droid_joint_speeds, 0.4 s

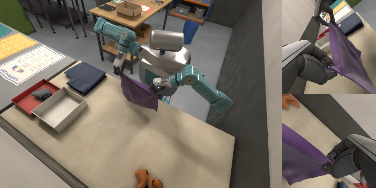R joints 154 38 -92 114 102 -91 77, 457 -121 1103, -4 0 -100, 100 0 -4, 0, tips 15 42 123, 20 56 125, 4 54 125. L joints 121 51 -61 110 116 -78 2, 455 128 1103, 3 -13 -99, -38 92 -13, 0, tips 18 -42 123, 23 -56 125, 5 -52 122. Torso joints 155. Base. Camera 923 282 1684, -55 -29 -79, -54 84 7

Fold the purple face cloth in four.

[0.00, 0.00, 0.00, 0.01, 0.00, 0.00, 0.01, 1.00, 0.000, 0.000, 0.000, 0.000, 0.000, 0.000, 0.000, 0.000, 0.000, -0.20, -0.08, 0.15, -0.21, 0.27, -0.11, -0.67, 1.00, 0.000, 0.000, 0.000, 0.000, 0.000, 0.000, 0.000, 0.000, 0.000, 0.000, 0.000, 0.000, 0.000]
